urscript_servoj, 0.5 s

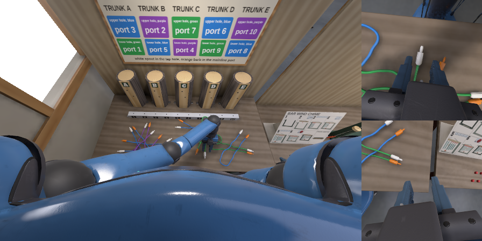R joints 86 -5 130 30 -106 -90, 211 -549 1095, 50 -22 -84, 21 -91 36, 36. L joints -50 31 51 20 -104 -136, 306 -173 928, -50 7 -87, 13 99 1, 35. Torso joints 831. Base. Head 0 62. Camera 94 0 1738, 47 0 -88, 0 -100 0
servoj([1.4996, -0.0884, 2.2695, 0.5238, -1.8511, -1.5723]) # right
rq_move(157) # right
servoj([-0.8768, 0.5397, 0.8884, 0.3526, -1.8195, -2.3783]) # left
rq_move(160) # left
set_torso([0.831])
set_base([0.000, 0.000, 0.0000])
set_head([0.0004, 1.0813])

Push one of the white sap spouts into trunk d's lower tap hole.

servoj([-0.9005, 0.5523, 0.7533, 0.3503, -1.6979, -2.4064]) # left
set_base([0.000, 0.000, -0.0001])
